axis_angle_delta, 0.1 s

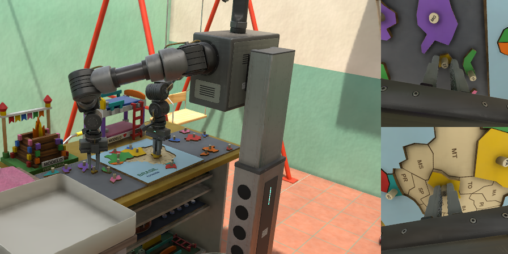R 388 61 43, 0 0 -100, 100 7 1, 11. L 462 372 37, 0 0 -100, -50 -87 0, 21. Base. Camera -889 1477 798, 58 -75 -31, -78 -63 7

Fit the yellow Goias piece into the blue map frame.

right position: 0.0 0.0 -0.6; gripper: 0.0
left position: 0.0 -0.1 -0.5
base: 0.0 0.0 0.0
